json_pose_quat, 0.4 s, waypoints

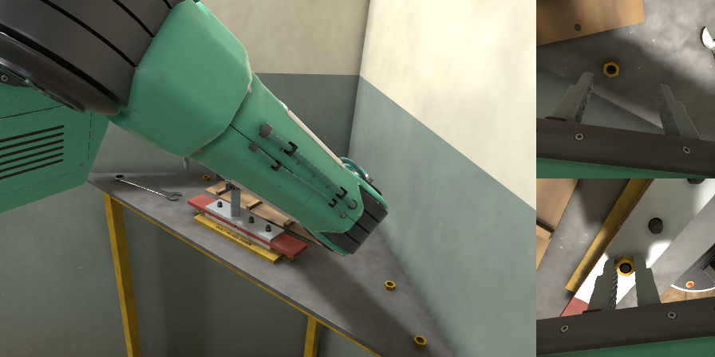R 522 28 911, -1 0 -100, -71 -70 0, 18. L 641 275 908, 0 0 -100, -93 38 0, 68. Base. Camera -83 -532 1403, 71 55 -45, 63 -78 4
{"right": {"position": [0.522, 0.028, 0.911], "rotation": [0.001, 0.923, -0.385, -0.002], "gripper": 0.018}, "left": {"position": [0.641, 0.275, 0.908], "rotation": [0.001, 0.558, -0.830, -0.002], "gripper": 0.068}, "base": [0.000, 0.000, 0.000]}

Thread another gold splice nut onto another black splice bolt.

{"right": {"position": [0.523, 0.027, 0.912], "rotation": [0.001, 0.645, -0.764, -0.003], "gripper": 0.015}}
